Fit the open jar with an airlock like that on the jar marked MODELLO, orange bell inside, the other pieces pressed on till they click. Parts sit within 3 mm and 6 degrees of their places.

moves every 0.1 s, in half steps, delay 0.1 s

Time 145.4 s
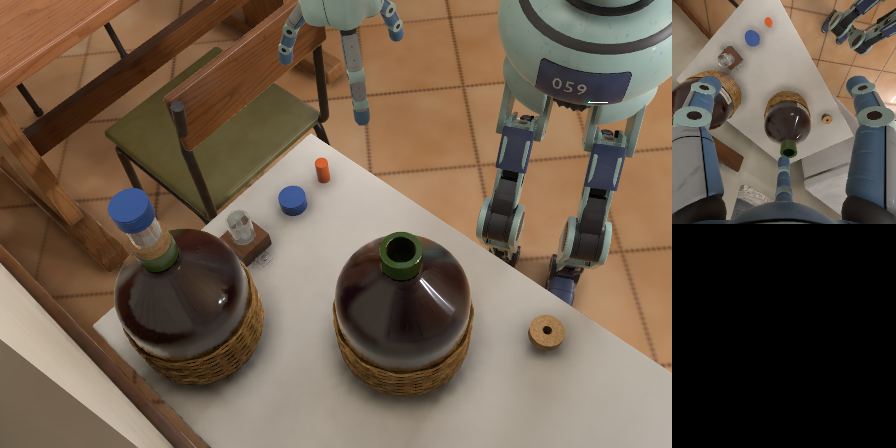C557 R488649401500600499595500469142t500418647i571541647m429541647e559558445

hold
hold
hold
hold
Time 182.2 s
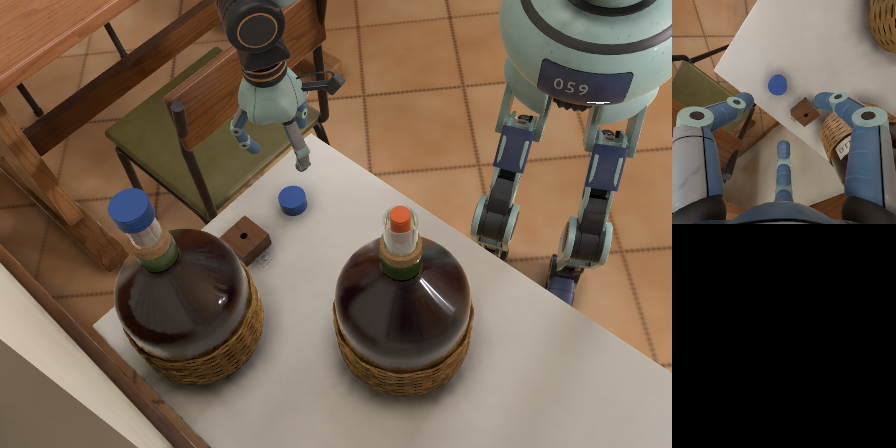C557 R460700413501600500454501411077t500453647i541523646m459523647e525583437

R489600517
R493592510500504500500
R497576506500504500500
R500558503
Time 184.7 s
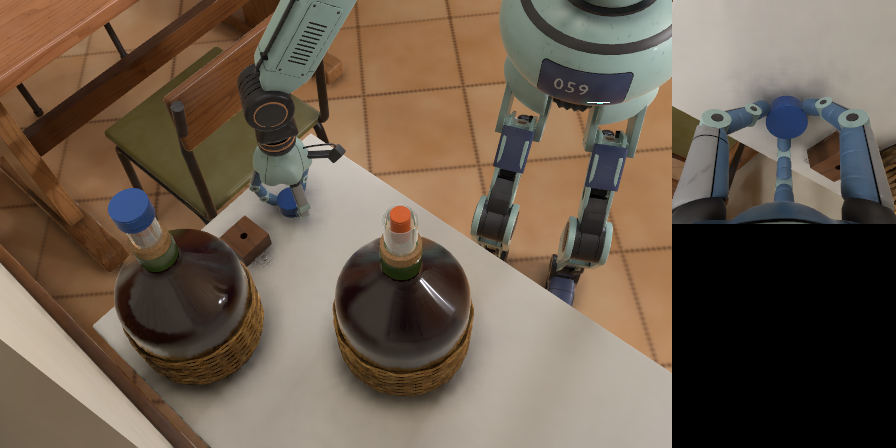C557 R456739416499600499451499413043t500473647i527516647m474515647e510610434

R500460500t500511495i485491494m515491493
R503434497t500518491i477486488m523486487
R506414494t500519491i476486488m524486487
R510400487i476487488
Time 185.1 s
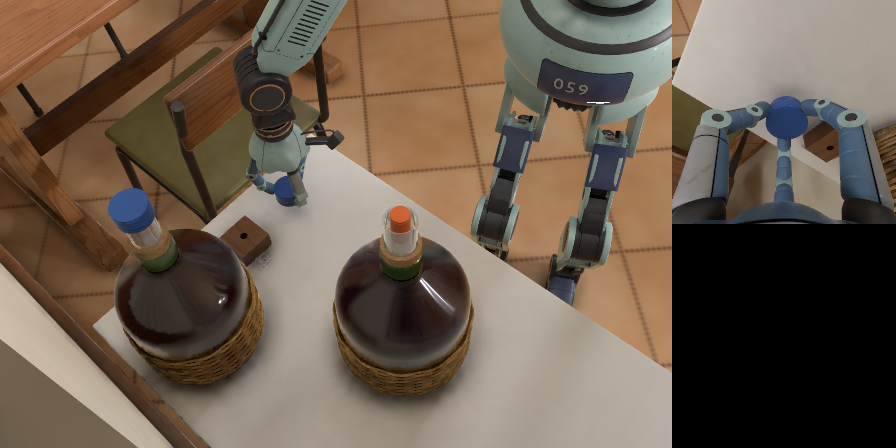C557 R457728416499600499451499413039t500475646i526514646m476514646e512603435

R514394480t500518492i476488489m523486488
R519394473
R523396466
R529400461
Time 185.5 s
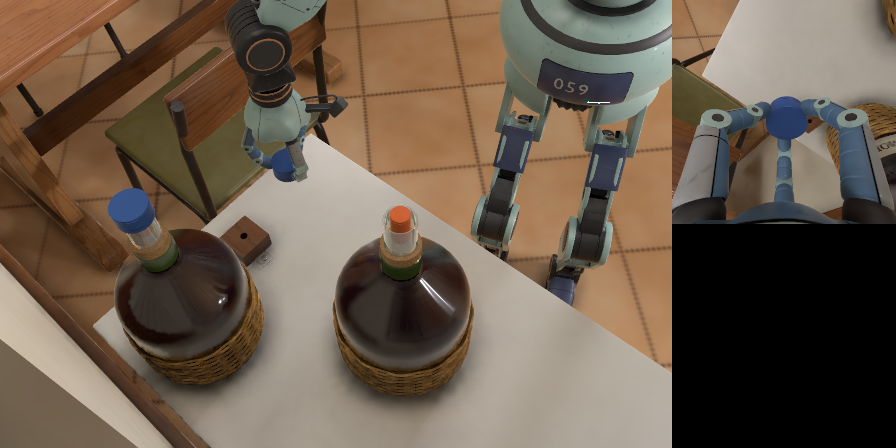C557 R460705411499600499451499413039t500475646i525514646m476515646e522588436

R530404456
R533408451
R536410448
R540412444
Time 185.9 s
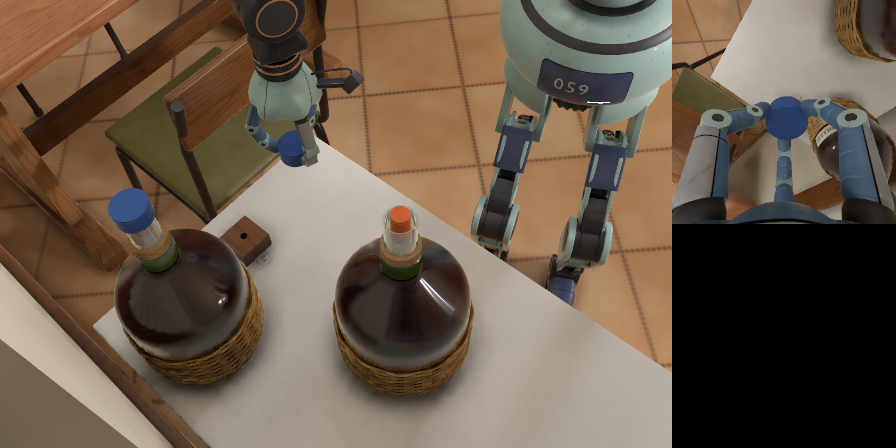C557 R467683401499600499451499413039t500475646i525514646m476515646e533577435

R542418440
R545422437
R546426435
R547432431i476489488m523485488
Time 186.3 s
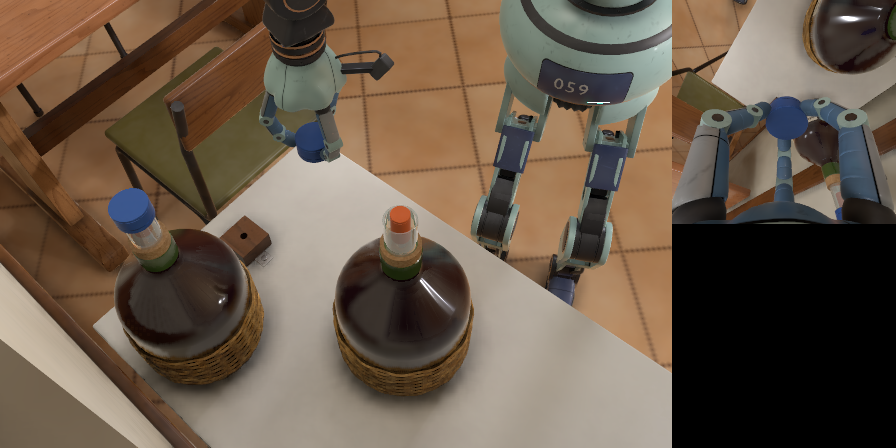C557 R477665388499600499451499413039t500475646i525514646m476515646e543570434

R550434426
R552440424
R555444421
R556454420
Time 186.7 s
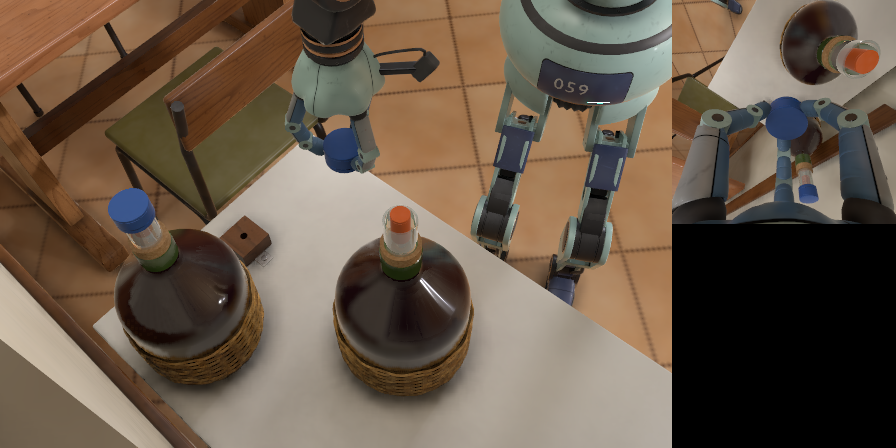C557 R489651371499600499451499413039t500475646i525514646m475514646e550568431

R556464420
R549484430500500500500
R539502445
R522522468
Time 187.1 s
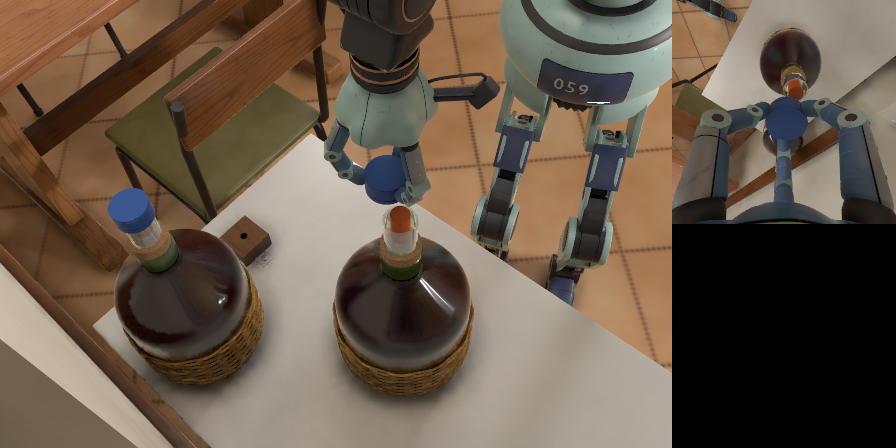C557 R501645355499600500451500413039t500475646i525514646m475514646e554571424

R509534486
R501534499
R500524500
R500512500
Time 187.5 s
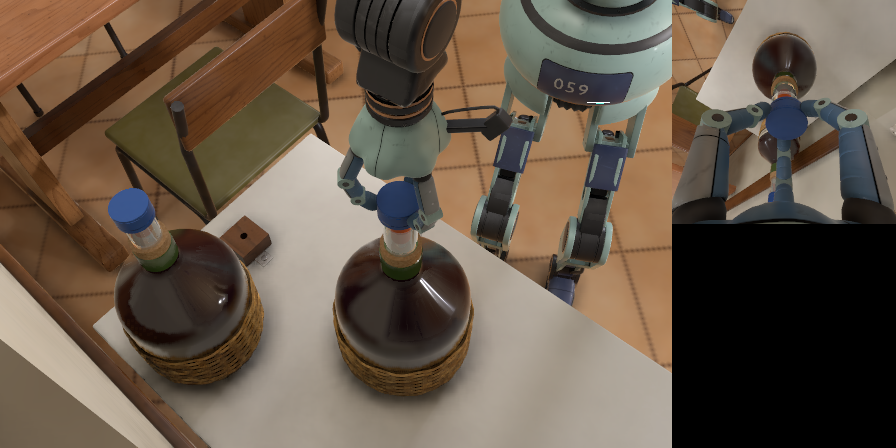C557 R503651352499600500451499413039t500475646i525514646m475514646e554573421

hold
hold
hold
R501506504
R503510506
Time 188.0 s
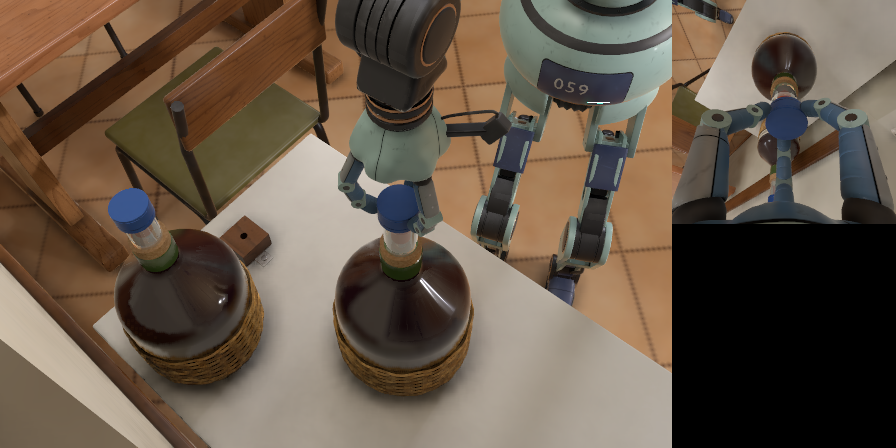C557 R503652352499600500451499413039t500475646i525514646m475514646e554573421

R501512504
R501512501
R499512499
R499510499
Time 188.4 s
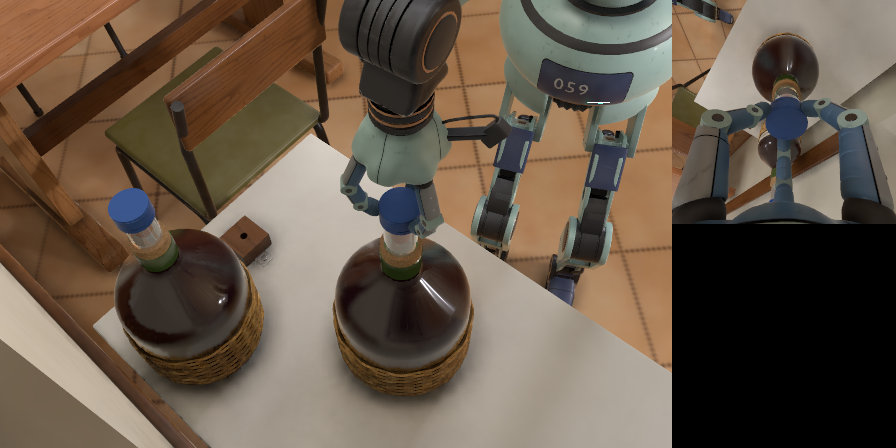C557 R503655353499600500451499413039t500475646i525514646m475514646e554573422

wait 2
Rt500517493i476489489m524487488
hold
R500502500
R500508500
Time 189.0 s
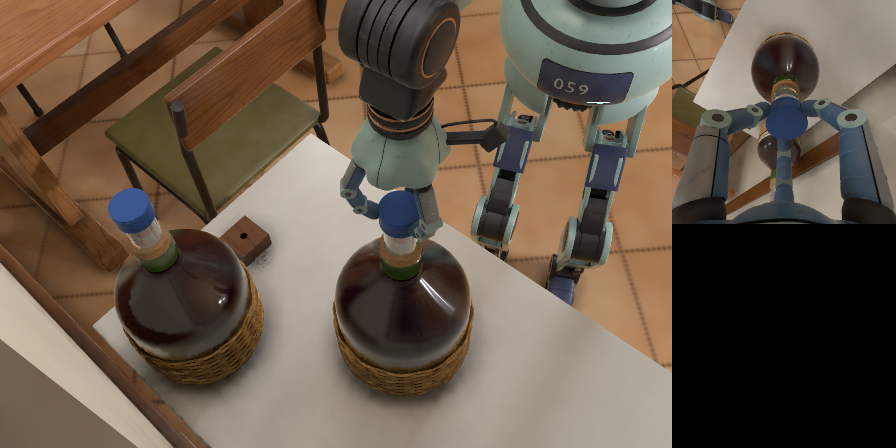C557 R503656353499600499451499413039t500475646i525514646m475514646e554573421

R500516500
R500520500
R500524500
R500522500
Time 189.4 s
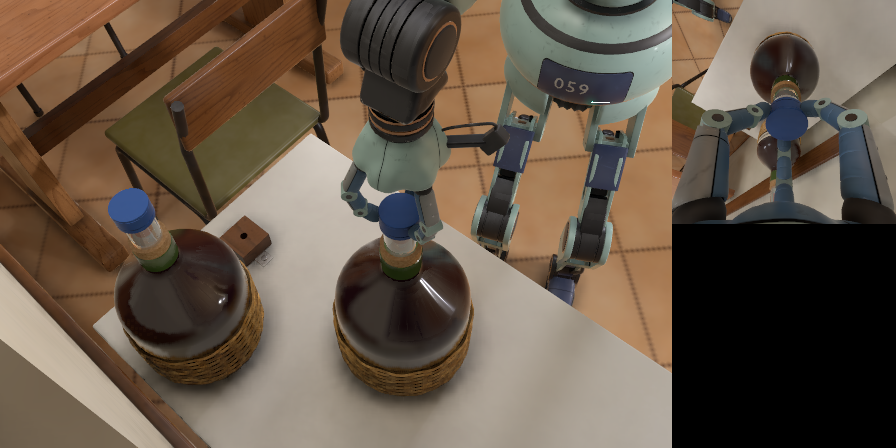C557 R503657353499600499451499413039t500475646i525514645m475515646e553573421

Rt500518492i478487489
R500514500
R500504500
R500498500
R500492500
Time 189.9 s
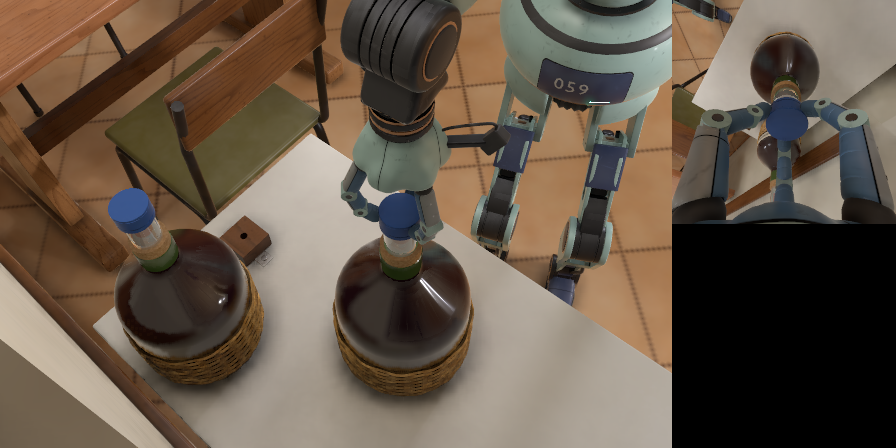C557 R503657353499600499451499413039t500476645i525514645m475515646e554573421

R500492500
hold
hold
R500492500t500509497i488493496m512493496
R500488500t500501500i499500500m501500500
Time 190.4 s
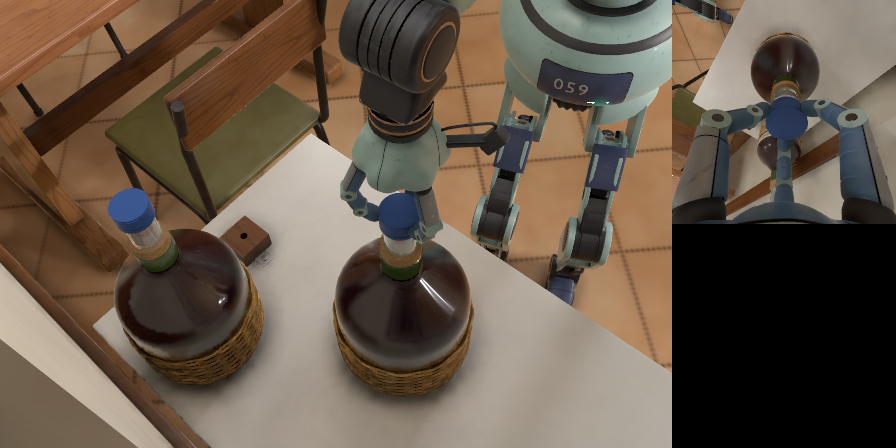C557 R503657353499600500451499413039t500475646i525514645m475515646e553573421

R500474500t500498500i502501500m498501500
R501456501t500496499i503502499m497502499
R501440504t500488499i508505499m493504499
R506438509t500476500i519511500m482510500
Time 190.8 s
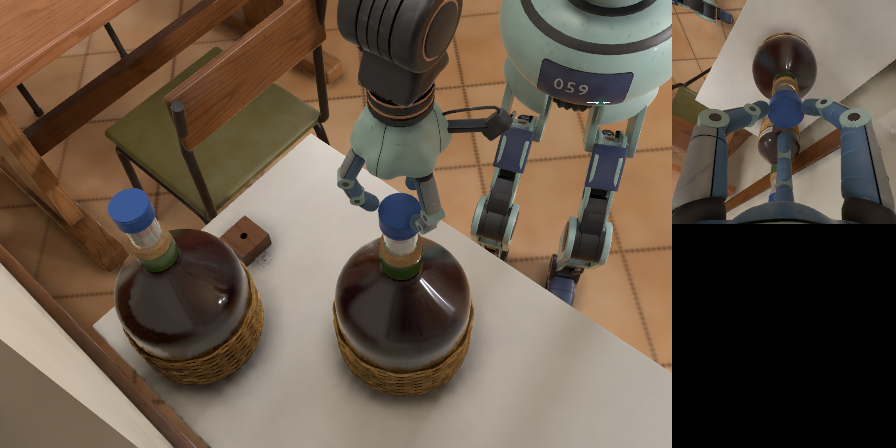C557 R503650353499600499451499413046t500471646i528516646m472516646e554572422

R517440523t500478501i516510501
R529444541
R542456560i504503500m495503500
R547470571i502501500
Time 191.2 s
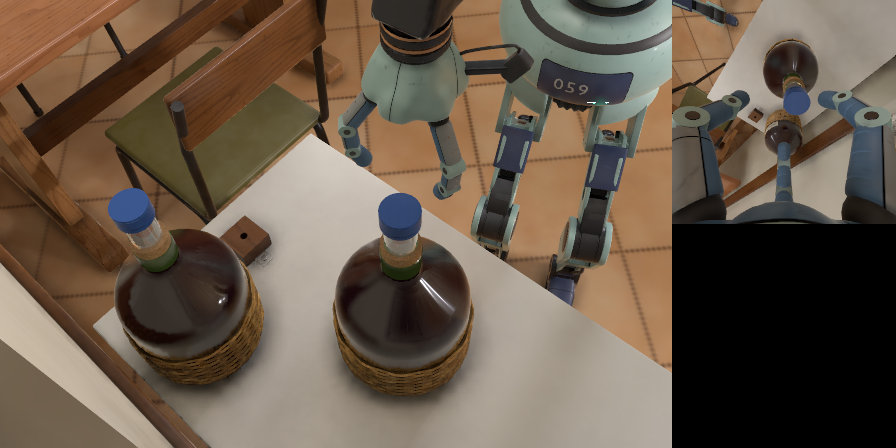C557 R508637360499600499451499413087t500448647i544526646m456526646e559566428

R540482561
R529490541
R514496520
R503500506
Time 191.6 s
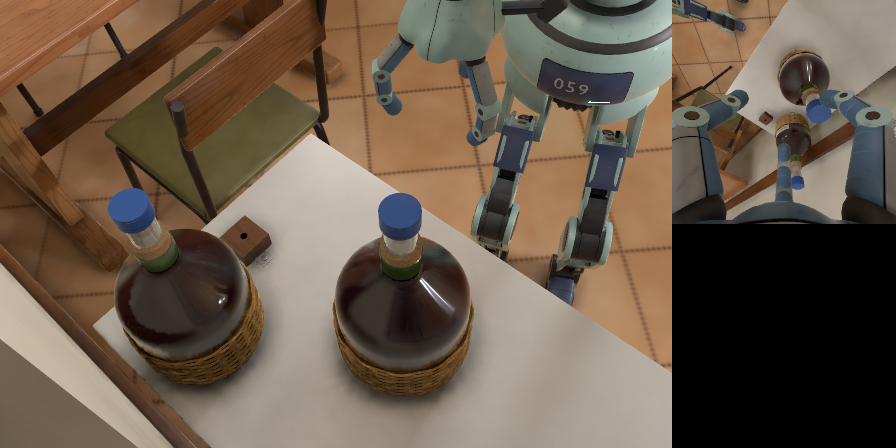C557 R516633371499600499451499413089t500447647i546526646m455526647e568557440

hold
R500500500
hold
hold
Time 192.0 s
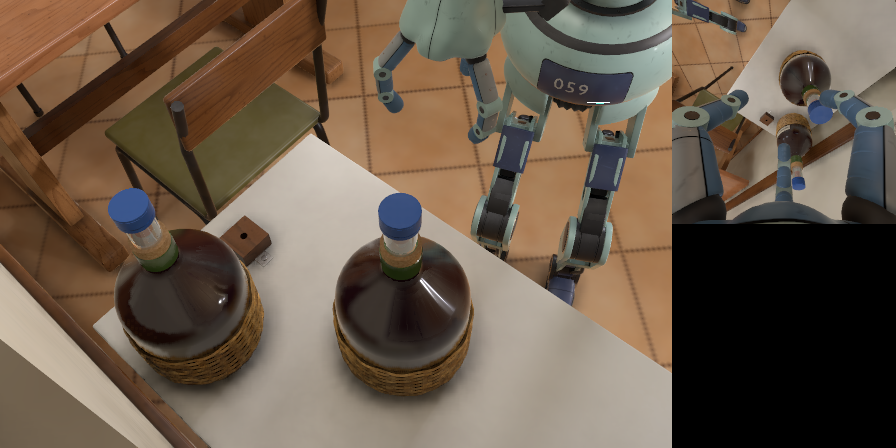C557 R516633372499600499451499413089t500447647i546526646m455526647e568557440

hold
hold
hold
hold
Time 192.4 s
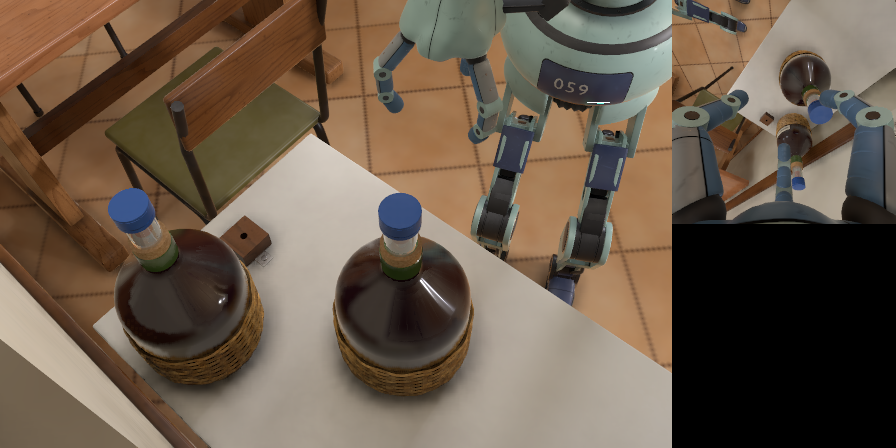C557 R516633372499600500451499413089t500447647i546526646m455526647e568557440

hold
hold
hold
hold
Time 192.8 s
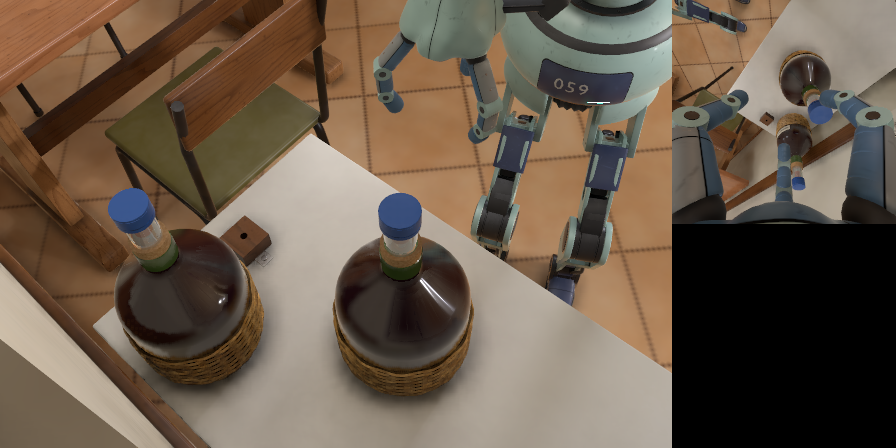C557 R516633372499600500451499413089t500447647i546526646m455526647e568557440

done
